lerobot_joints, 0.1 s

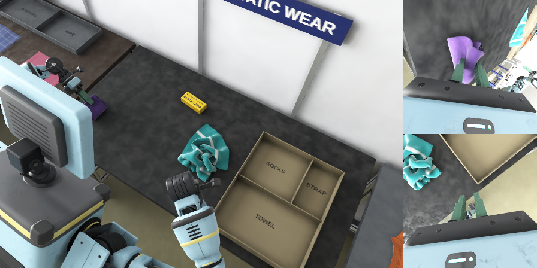R joints 153 85 -87 135 101 -108 76, 361 -389 193, 22 -12 -97, -45 -90 1, 20. L joints 104 66 -73 87 -51 76 11, 531 312 51, -3 -74 -67, -3 -67 74, 24. Torso joints 312. Base. Camera 76 -578 1184, 44 28 -85, 54 -84 0
{"right_j1.pos": 152.8, "right_j2.pos": 84.9, "right_j3.pos": -87.1, "right_j4.pos": 135.0, "right_j5.pos": 100.8, "right_j6.pos": -108.0, "right_j7.pos": 76.2, "right_grip.pos": 18, "left_j1.pos": 104.3, "left_j2.pos": 65.6, "left_j3.pos": -73.2, "left_j4.pos": 86.5, "left_j5.pos": -51.0, "left_j6.pos": 76.1, "left_j7.pos": 11.2, "left_grip.pos": 22, "t1.pos": 311.6, "forward.pos": 0.0, "left.pos": 0.0, "turn_left.pos": 0.0}

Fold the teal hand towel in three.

{"right_j1.pos": 152.7, "right_j2.pos": 85.0, "right_j3.pos": -87.2, "right_j4.pos": 135.0, "right_j5.pos": 100.7, "right_j6.pos": -107.9, "right_j7.pos": 76.2, "right_grip.pos": 18, "left_j1.pos": 107.6, "left_j2.pos": 66.6, "left_j3.pos": -74.0, "left_j4.pos": 85.7, "left_j5.pos": -51.2, "left_j6.pos": 78.8, "left_j7.pos": 11.7, "left_grip.pos": 25, "t1.pos": 312.3, "forward.pos": 0.0, "left.pos": 0.0, "turn_left.pos": 0.0}
